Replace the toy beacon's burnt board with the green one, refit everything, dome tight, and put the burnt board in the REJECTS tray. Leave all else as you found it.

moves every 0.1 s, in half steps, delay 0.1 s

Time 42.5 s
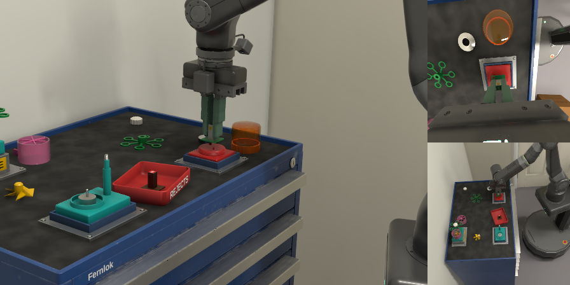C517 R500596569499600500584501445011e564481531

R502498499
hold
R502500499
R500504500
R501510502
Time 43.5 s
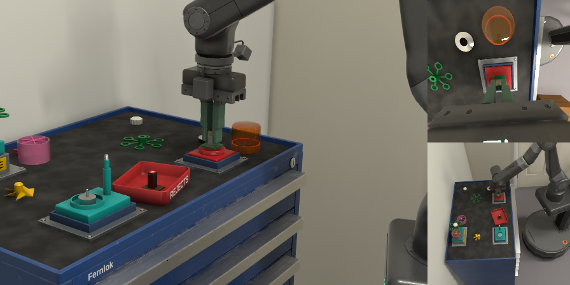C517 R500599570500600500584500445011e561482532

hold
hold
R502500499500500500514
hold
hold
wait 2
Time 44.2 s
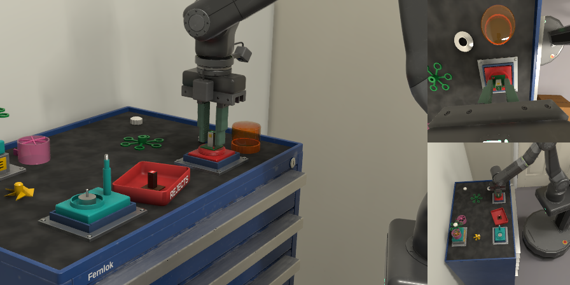C517 R500599569500600500584500445025e561482532

hold
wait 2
R502470499
R502442506501496502528
R502436535501480502500
R498448569500462500500
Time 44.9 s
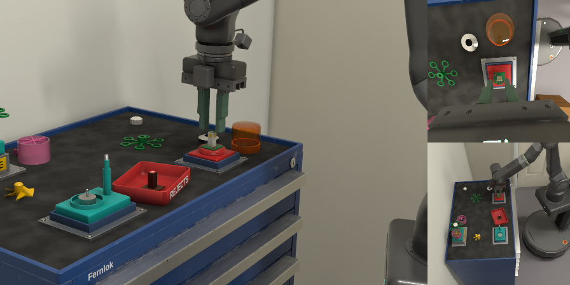C517 R500590573499600500587501451025e566480531

R494472594499448498500
R492498602500442500500
R495530593500446500500
R498554572502454499500
R498564540503472501500
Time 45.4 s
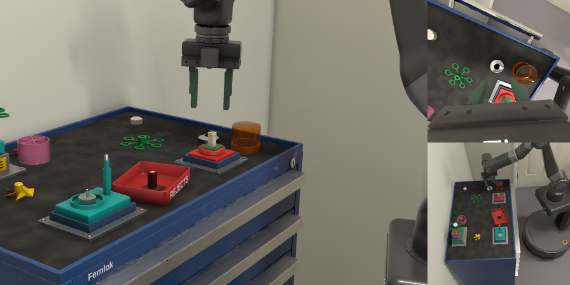C517 R498593597500600499600500497053e557486544

R500560510
R503536498501498502500
hold
hold
hold
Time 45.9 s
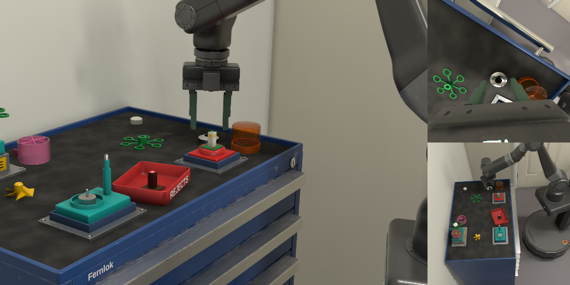C517 R498601599500600500600500502053e554489547

R501524497
R501546497500500500483
R501536497
hold
hold
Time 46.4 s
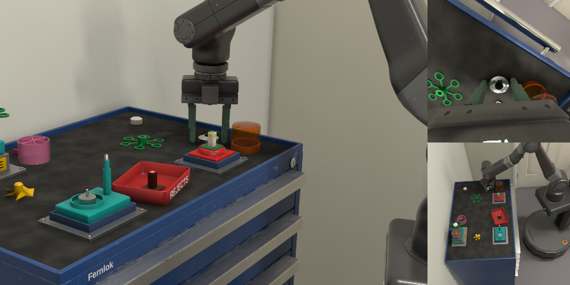C517 R498608599500600500600500502053e551491549

hold
hold
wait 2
R502480499
R502460499
R503436498
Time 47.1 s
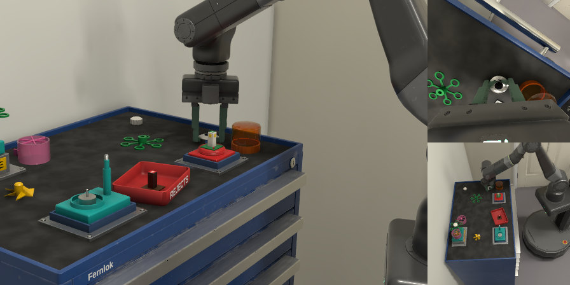C517 R498607599500600500600500502041e551491548

R503422493
R502420474500492500500
R504430449500484500500
R506454423500478500500
R507480408500474500500
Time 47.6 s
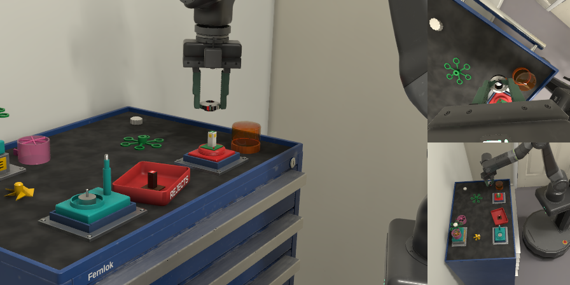C517 R498586591499600500599501510041e563483538

R506502406500472500500
R508514415499474498500
R506524441499476498500
R504528466498480501500
R503518486
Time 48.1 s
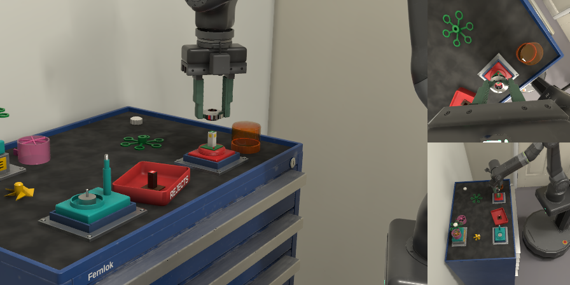C517 R500589570500600500594500534041e566480530

R502504496500498500500
hold
hold
R502506499
R502510499
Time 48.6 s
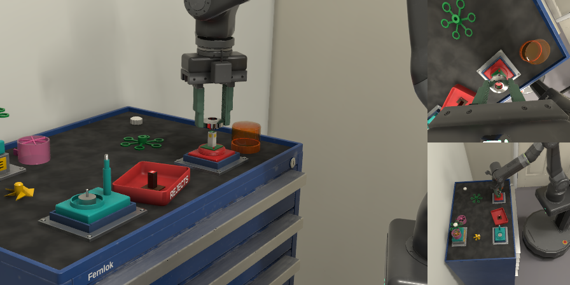C517 R500591569500600500593500536041e566480530

R502510499
R503508501
R503508501
R502508499
R502512499
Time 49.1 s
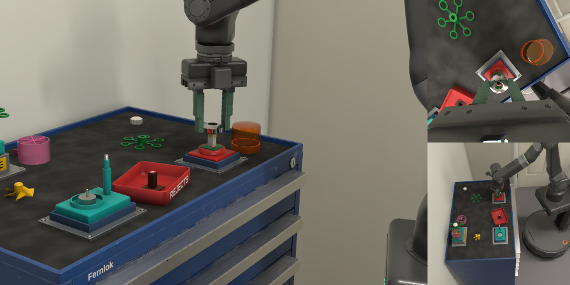C517 R500594569500600500593500536041e564481531

R502518499
R502522499
R500520500
R502514499
R502510499
